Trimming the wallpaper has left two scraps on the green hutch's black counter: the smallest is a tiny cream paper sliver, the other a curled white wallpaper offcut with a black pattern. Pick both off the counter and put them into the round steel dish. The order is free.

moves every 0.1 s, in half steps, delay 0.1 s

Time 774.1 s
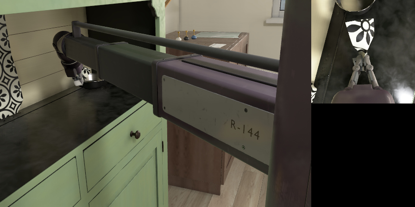C519 R426580553502583556600502494002e440540507

R503490622510482500500
R504492610510484500500
R503492596508486498500
R503492579508490498500
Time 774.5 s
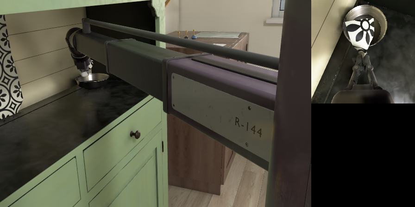C519 R427578578495579561600501507002e442540528

R502494563506492499500
R500494547504492499500
R501496533
R502496516502498500500
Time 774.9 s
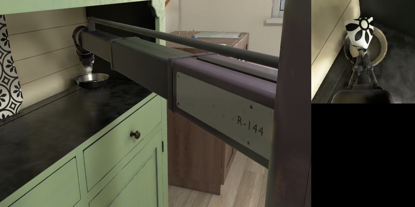C519 R427577591492577563599500513002e443540538

R501498504
hold
hold
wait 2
R500504500
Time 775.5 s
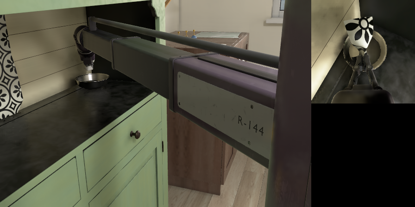C519 R428577592492576564599500514002e444540538

R500516500e500518500
R500534500e500532502
R500548500e500542502
R500552500e501546504
